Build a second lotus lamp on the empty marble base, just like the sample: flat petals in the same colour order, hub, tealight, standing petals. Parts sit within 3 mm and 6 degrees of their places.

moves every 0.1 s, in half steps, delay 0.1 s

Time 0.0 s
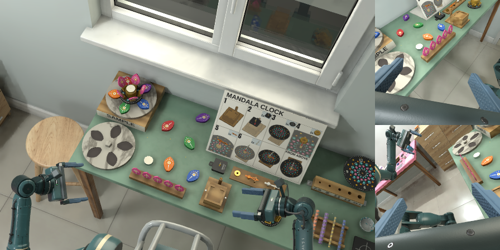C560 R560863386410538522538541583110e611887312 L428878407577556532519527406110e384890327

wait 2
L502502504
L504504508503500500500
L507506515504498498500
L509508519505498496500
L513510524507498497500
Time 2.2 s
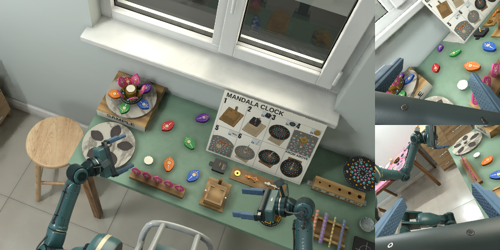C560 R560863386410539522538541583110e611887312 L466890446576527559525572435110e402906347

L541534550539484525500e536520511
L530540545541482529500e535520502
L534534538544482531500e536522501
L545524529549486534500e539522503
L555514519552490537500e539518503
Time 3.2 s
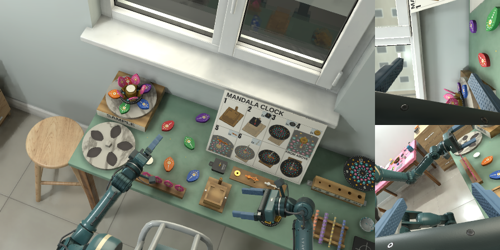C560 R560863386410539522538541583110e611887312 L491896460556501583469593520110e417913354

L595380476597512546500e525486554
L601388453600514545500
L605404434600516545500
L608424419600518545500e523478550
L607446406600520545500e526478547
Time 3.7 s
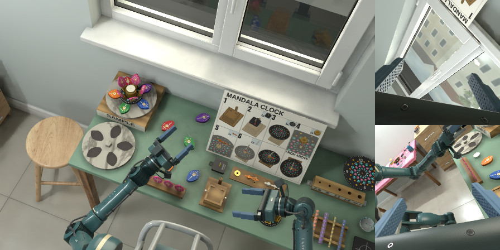C560 R560863386410538522538541583110e612887312 L520867448577462552450515585110e425908370

L604472400597522546500e524476546
L597496397596524548500e521472547
L587518400594524546500e520470545
L574542408593524548500e519468543
L561560423589524547500e519466540
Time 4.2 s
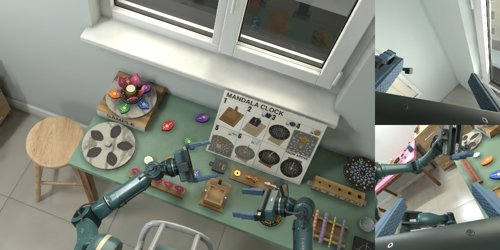C560 R560863386410538522538541583110e612887312 L543866424596473507476434571110e430903379

L546574437586524548500e517466539
L532584454583524548500e516466536
L518590471579524548500e516466533
L505590489573522549500e514466532
L494588505569520548500e514466529
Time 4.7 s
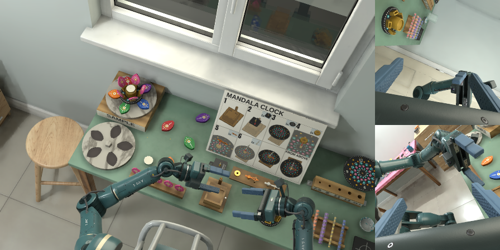C560 R560863386410538522538541583110e611887312 L552889412594528482528404499110e435893390

L485580521567518547500e513466526
L477572533561516545500e513468524
L470564540557514545500e511470522
L465552546551512543500e509472519
L462540551547510540500e509472519
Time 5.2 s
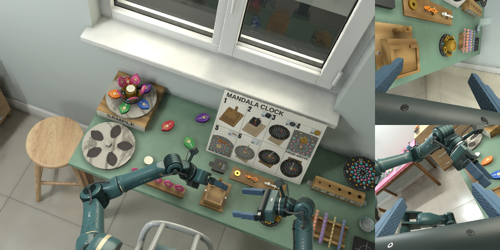C560 R560863386410538522538541583110e611887312 L545907420572570496558437448110e438885396

L461532553544508538500e509474516
L461524553539506535500e507476515
L462514551534504531500e506478512
L465510546529502528500e506482509
L469504541526502526500e506482509
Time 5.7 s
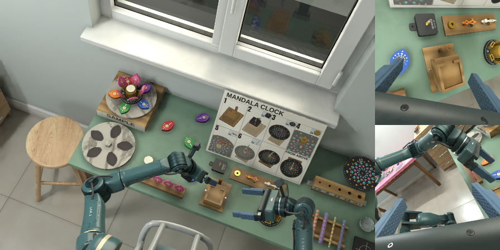C560 R560863386410538522538541583110e612887312 L536912433550585517568475431110e439880399

L473500535521502522500e504486508
L478498528517502517500
L482498522514500512500
L487498518510500510500
L493500510
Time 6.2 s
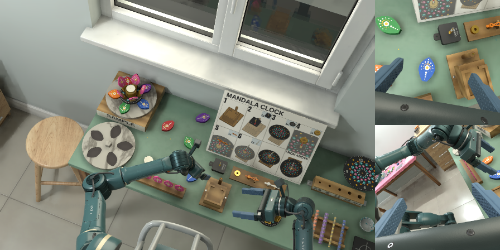C560 R560863386410538522538541583110e612887312 L529912441535588532569499427110e440876401

L498500503
hold
hold
hold
L498532503500498500460
L494564505500498500460
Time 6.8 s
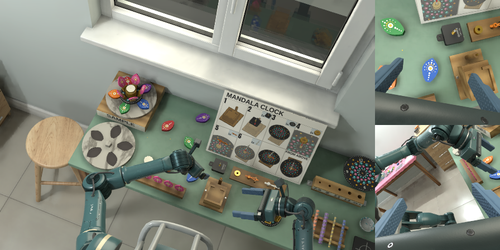C560 R560863386410538522538541583110e612887312 L529913442534588532569500428109e440876400

L492578504500498500460
L493564507500498500463
L495540504
L499514502
hold
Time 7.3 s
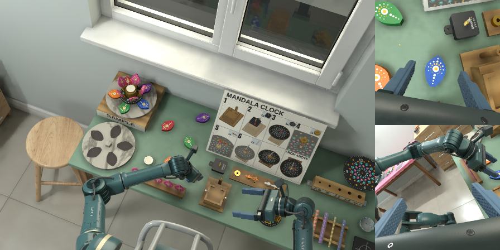C560 R560863386410538522538541583110e612887312 L527927443533588533570500429068e439881398

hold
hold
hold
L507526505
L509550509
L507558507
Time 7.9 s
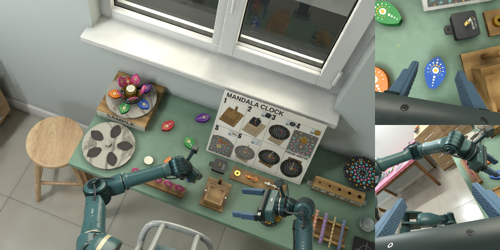C560 R560863386410538522538541583110e612887312 L528930443534588532570500428063e440882398

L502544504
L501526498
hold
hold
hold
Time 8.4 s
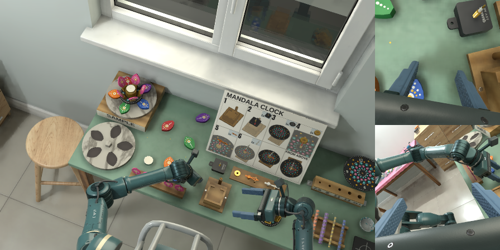C560 R560863386410538522538541583110e612887312 L529938444533588533570500428063e442885396

L497478500
L496456499
L494444498
L492450494
L493468495
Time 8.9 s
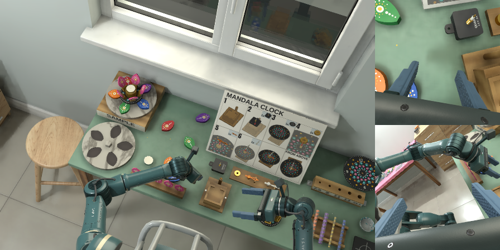C560 R560863386410538522538541583110e612887312 L527928443534588533570500429063e440882398

L498488496
hold
L500500500
L500496500502502501500
L501476498502514501500
L501454498500526500500
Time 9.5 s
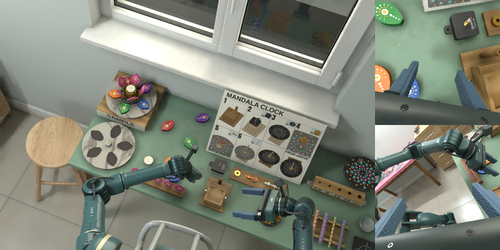C560 R560863386410538522538541583110e612887312 L527926443534588533569501427063e439881398

L501436498500532500500
L502428497500536500500
L502424497500538500500
L500422497500538500500
L501424496500536500500
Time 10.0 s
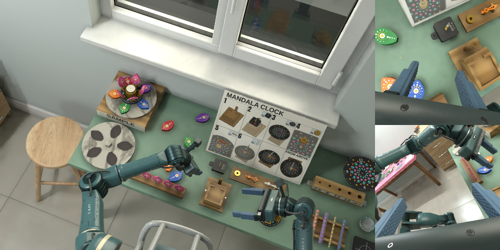C560 R560863386410538522538541583110e612887312 L528908442542588521544500410063e437872402

L502426497500536500500
L502436497500532500500
L501450496500526500500
L500474497500516500500
L500492500
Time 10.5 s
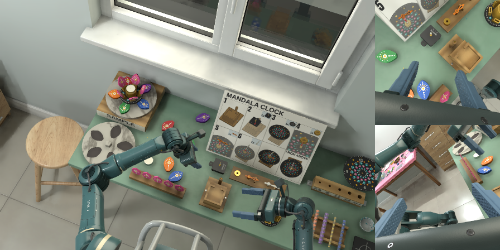C560 R560863386410538522538541583110e612887312 L528892441546588508517500401063e439865404

hold
hold
L500500500 B501500501
B507500508
B520501522
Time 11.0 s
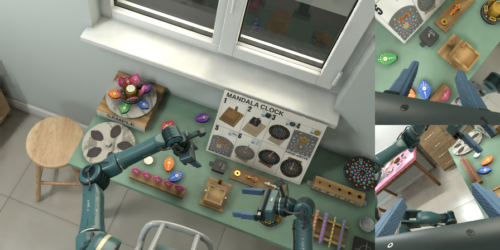C560 R559863387410538522538541583110e612887314 L527891441546588508517501401063e438865405

B534503538
B547504552
B556505562
B562506568
B563507570
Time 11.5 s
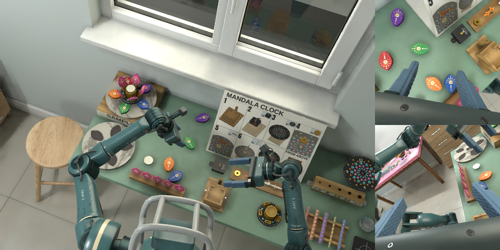C560 R550863417408538507524541588110e613887347 L509891465544588516533501405063e429865413

B560506568
B554505561
B544504550
B533503537
B519502522
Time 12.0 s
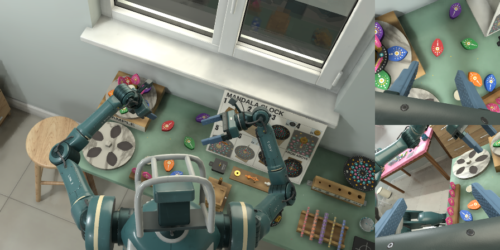C560 R528864455409538485503542591110e604887407 L477892493540588525553500415063e409865425

hold
hold
hold
hold
hold
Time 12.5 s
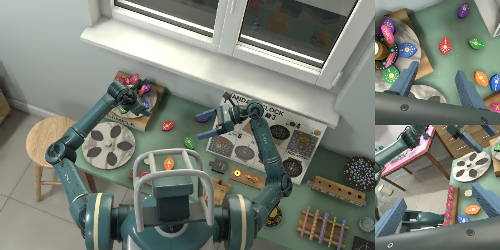C560 R526863457409538484502541591110e603887410 L475892494539588526554500416063e408865425

hold
hold
L515518479503512495522
L530538457506524487500
L538554441507532483500
L543556435507534483500
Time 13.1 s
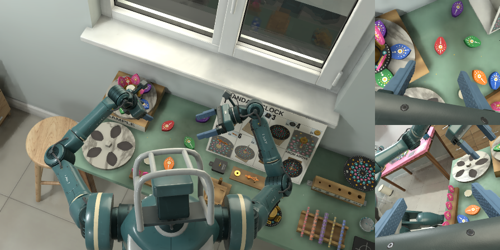C560 R526863457409538484502541591110e603887410 L479897489547585524545500411081e405871421

L546560430505534482500
L545558429505534482500
L544560430504536481500
L545560429502536480500
L545558429501534481500
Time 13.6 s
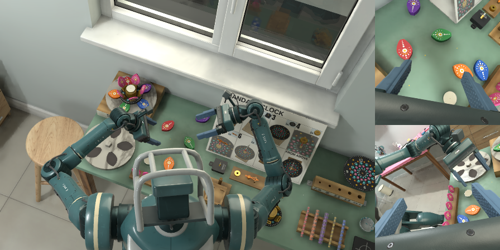C560 R526863457409538484502541591110e603887410 L489911473563577512518501402085e403881414

L541556431501534481500
L537548440500530483500
L529540452498524486500
L517522473499514492500
L505508489500506497500
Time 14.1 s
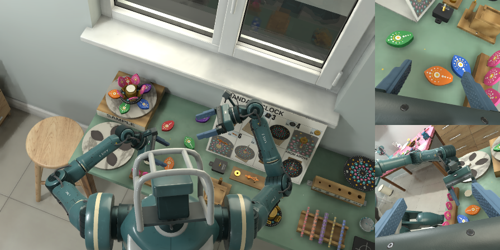C560 R526863457409538484502541591110e603887410 L500925455575565491489500401085e406892408

hold
hold
L510528500
L518554498
L517562497
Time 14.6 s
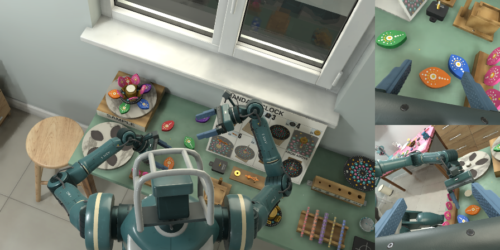C560 R526863457409538484502541591110e603887410 L502931455576565490487500401085e408894407

L506546502
L500526500
L500510500
hold
hold
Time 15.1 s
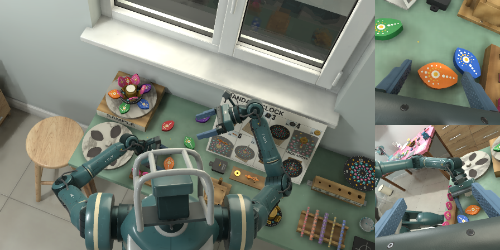C560 R526863457409538484502541591110e603887410 L503938455576565490487500401085e410896406

L500500500500500500469
hold
hold
hold
hold
hold
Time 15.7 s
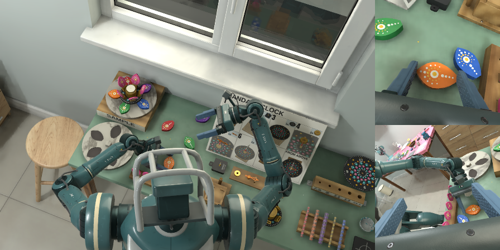C560 R526863457409538484502541591110e603887410 L503938455576565490487500401065e410896406

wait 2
R493528493505492496460 L493464503500496500500
R486558485513482492460 L485432507500488500500
R478580480517476490460 L470418515500478500500
R476588478519474491462 L453424521500468500500
R477592477519474491500 L433438526500464500500
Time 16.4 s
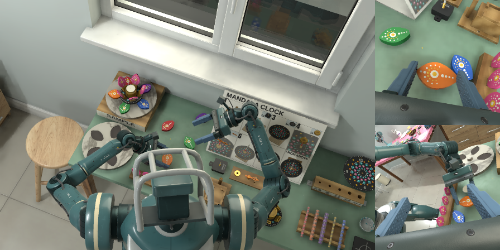C560 R523876454414545476492533594087e601891409 L499925457576565499499500400065e401890405

R477594477520474489500 L416454526498466499500
R477596477521474490500 L401472526498468499500
R474594477520474492500 L395482524500468500500
R474594477521474495500 L391490524500468500500
R476592478521474495500 L390492521498468499500
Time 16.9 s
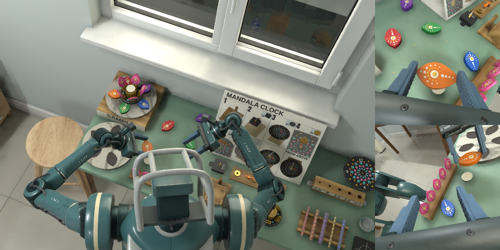C560 R517898448424555467473519594062e597896407 L477915463573565520527500404065e388884395

R478592480521474495500 L390492521498466499500
R478588480521474495500 L392490522499466502500
R481578482519478497500e480520491 L404486526499470502500
R485560487516482499500e481518492 L424484525500476500500
R492534494510490500500 L457488516
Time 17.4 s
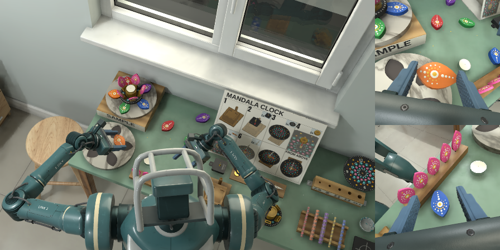C560 R511923442435565461451502587062e591902404 L447912469564565542555500417065e375872381

R497512498 L485496507500496500500
L499500502
hold
R500504500
R499526492
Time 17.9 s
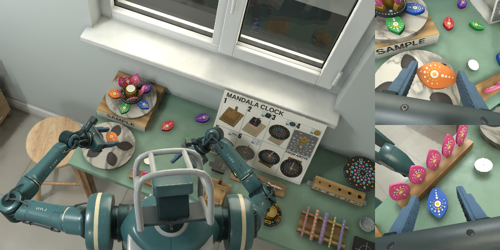C560 R510926442436566461448500585062e591902403 L444911470562565544558500419065e375871380

R495550482498502499500
R496556485
R499546494
R500526500
R500510500
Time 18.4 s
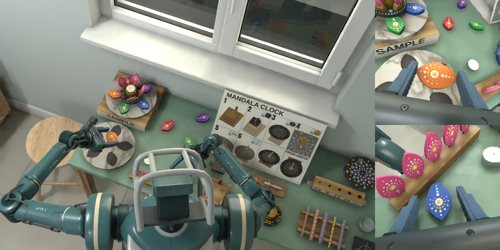C560 R510937439436566461449501586062e591905400 L444911470562565544558500419065e375871380

hold
hold
R500500500501500498469
hold
hold
hold
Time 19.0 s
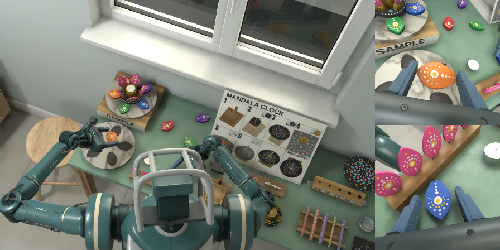C560 R510937439436567462449500586048e591905400 L444911470562565544558500419065e375871380

hold
hold
hold
hold
R500476500 L476510520500490500500
R500450500 L450520543500478500500
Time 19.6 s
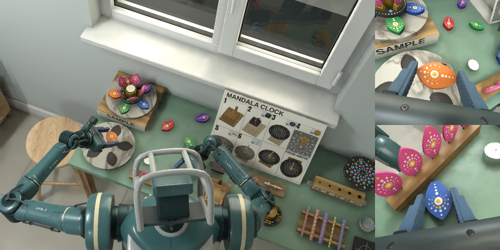C560 R510937439436567462449500586042e591905400 L444911470562565544558500419065e375871380

R500428500 L433528558500472500500
R500424500 L430532561502470501500
R500428500 L439536552502474501500
R500444500 L454542538500480500500
R501468498 L475546522500488500500
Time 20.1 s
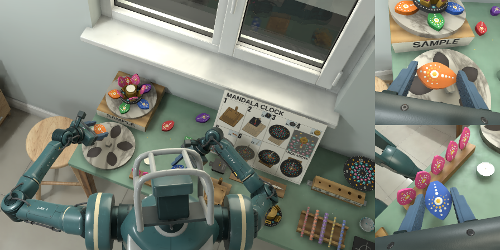C560 R510921439436567462449500586042e593901404 L429918483551565557574500433065e377874382

L491546509
L500528500
hold
hold
L500500500
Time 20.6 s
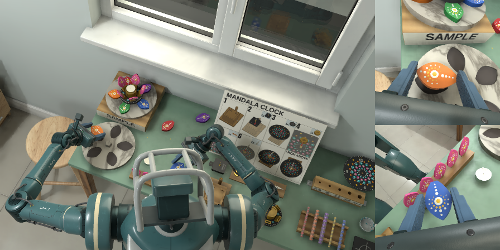C560 R510917439436567462449500586042e593900405 L425926486548565560578500437065e379877383

L500504500
L496522499
L492536497500498503500
L495530497
hold
